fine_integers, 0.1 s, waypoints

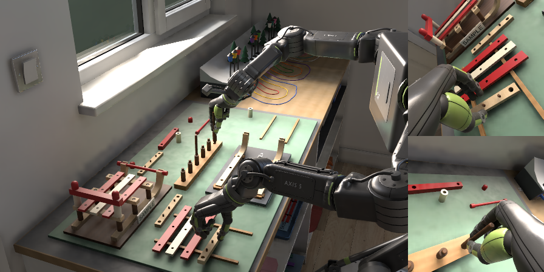R 576 -181 81, 13 7 -99, 50 -86 0, 0, tips 15 37 124, 16 55 125, 6 44 71, -10 40 63, -21 39 57. L 520 324 50, 2 7 -100, -97 25 0, 23, tips 15 -28 124, 23 -66 125, 6 -66 125, -10 -40 66, -21 -39 59. Base. Camera 405 1185 763, 13 -88 -46, -99 -14 -2
57562,-18064,8103,-29883,-8050,-2221,0,1507,3670,12372,1628,5537,12532,624,4371,7102,-993,3985,6262,-2104,3923,5661,52020,32387,4988,-18838,24440,637,2294,1498,-2790,12434,2326,-6573,12539,622,-6595,12527,-968,-4030,6599,-2094,-3878,5945,0,0,0

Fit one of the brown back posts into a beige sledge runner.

55030,-14047,10296,-29911,-8109,-2065,76,1585,4685,12113,1826,4537,12182,625,4374,6749,-992,3983,5919,-2058,3975,5458,51993,32386,5041,-18713,24526,676,2285,1509,-2765,12438,2322,-6528,12491,621,-6562,12483,-980,-4037,6548,-2151,-3877,5952,35,54,5
